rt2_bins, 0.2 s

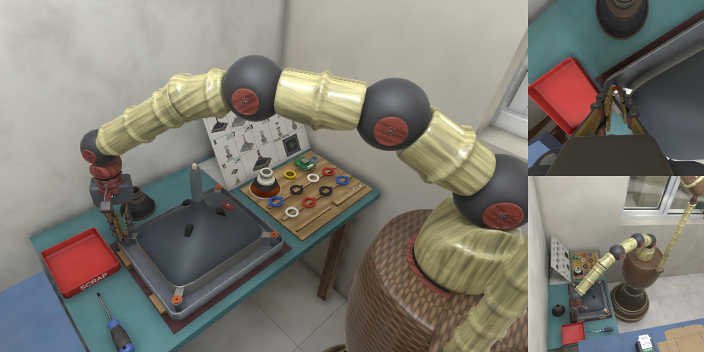R 768 290 72, 0 0 -100, -63 -78 -1, 15. Base. Camera 81 609 834, 45 -63 -63, -79 -61 5

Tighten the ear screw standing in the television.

0 127 126 128 128 128 219 226 128 128 128
